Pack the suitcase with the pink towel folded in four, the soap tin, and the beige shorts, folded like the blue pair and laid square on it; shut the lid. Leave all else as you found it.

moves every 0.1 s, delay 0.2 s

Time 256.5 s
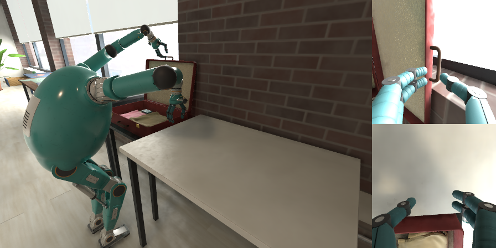C522 R487592498500600500430500429069t500456646i512543646m488542646e480524425 L461509636550567555545425549013t500514642i512483645m488484645e364503603

L507506507
Lt500506502
hold
hold
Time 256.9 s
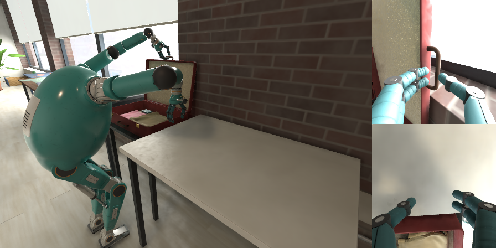C522 R487592498500600500430500429069t500456646i512543646m488542646e480524425 L464513640550567555545425549021t500519645i512481646m488481646e367505603

hold
L502500502
L503500504
L504500504
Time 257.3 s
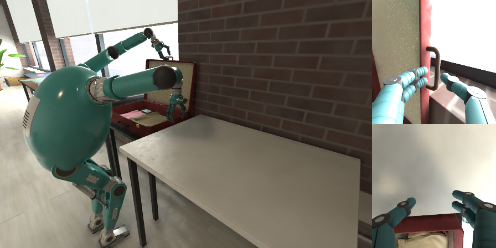C522 R487592498500600500430500429069t500456646i512543646m488542646e480524425 L464512640551566555545425549024t500521646i512480646m488480647e367505603

L504499504
L504499504
L504500504499500500500
L504500504
